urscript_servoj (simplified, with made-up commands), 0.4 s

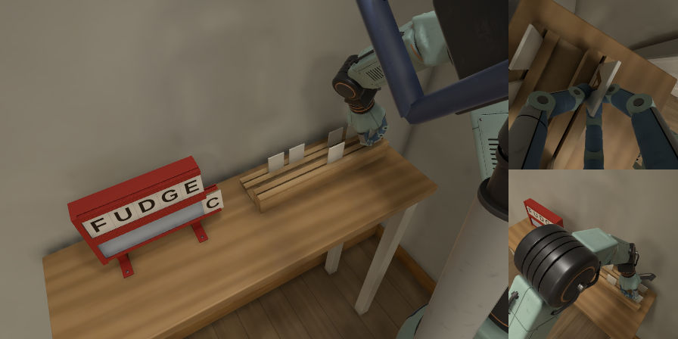R joints -9 23 104 -36 49 -159, 491 -29 89, 10 -42 -90, -97 -23 0, 0, tips 0 -10 146, 5 4 146, -6 4 146. Torso joints 283. Base. Camera -154 444 765, 67 -14 -73, -25 -97 -5
servoj([-0.1595, 0.4005, 1.8238, -0.6349, 0.8566, -2.7777])
rq_move(255)
set_thumb([0.000, -0.010, 0.146])
set_index([0.005, 0.004, 0.146])
set_middle([-0.006, 0.004, 0.146])
set_torso([0.283])
set_base([0.000, 0.000, 0.0000])

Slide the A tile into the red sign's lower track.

servoj([-0.1839, 0.2595, 1.8124, -0.5201, 0.9171, -2.6755])
rq_move(246)
set_thumb([0.000, 0.006, 0.138])
set_index([-0.011, -0.007, 0.133])
set_middle([0.012, -0.007, 0.133])
set_base([0.000, 0.000, 0.0001])
